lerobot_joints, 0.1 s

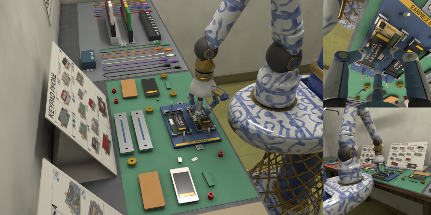R joints -6 9 -10 144 3 27 -5, 325 -15 46, -1 0 -100, 100 -1 -1, 27, tips 0 -23 147, 17 12 145, -17 12 146. Torso joints 504. Base. Camera 662 822 768, -18 -77 -62, -97 23 -1
{"j1.pos": -6.3, "j2.pos": 8.8, "j3.pos": -9.7, "j4.pos": 144.3, "j5.pos": 2.6, "j6.pos": 27.3, "j7.pos": -4.8, "grip.pos": 19, "thumb_x.pos": 0.0, "thumb_y.pos": -22.9, "thumb_z.pos": 146.9, "index_x.pos": 16.6, "index_y.pos": 12.1, "index_z.pos": 145.4, "middle_x.pos": -17.0, "middle_y.pos": 12.2, "middle_z.pos": 145.8, "t1.pos": 503.9, "forward.pos": 0.0, "left.pos": 0.0, "turn_left.pos": 0.0}

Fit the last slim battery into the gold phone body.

{"j1.pos": -6.3, "j2.pos": 9.6, "j3.pos": -9.5, "j4.pos": 144.3, "j5.pos": 2.9, "j6.pos": 26.5, "j7.pos": -4.9, "grip.pos": 9, "thumb_x.pos": 0.0, "thumb_y.pos": -17.6, "thumb_z.pos": 145.0, "index_x.pos": 15.2, "index_y.pos": 8.7, "index_z.pos": 144.5, "middle_x.pos": -15.6, "middle_y.pos": 9.0, "middle_z.pos": 144.9, "t1.pos": 503.8, "forward.pos": 0.0, "left.pos": 0.1, "turn_left.pos": 0.0}
